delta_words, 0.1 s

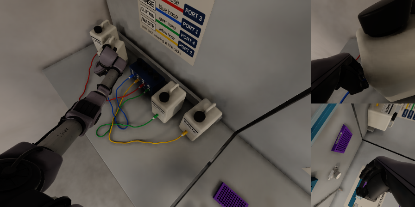R 345 592 -219, 93 33 -16, 14 9 99, 24, tips 15 27 124, 22 66 125, 5 66 125, -11 40 66, -27 38 59. L -312 710 600, 10 99 13, 97 -8 -21, 7, tips 13 -34 125, 21 -56 126, 5 -56 126, -12 -43 56, -28 -40 51. Base. Head 36 62. Camera 1621, 0 88 47, 100 0 0

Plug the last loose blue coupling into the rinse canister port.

R right 0 close 1t500500500i500500500m500500500r500500500l500500500 L right 2 up 1 away 5 tipaway 0 close 7t505469487i499518492m500516492r500500500l500500500 B500500500 E499500
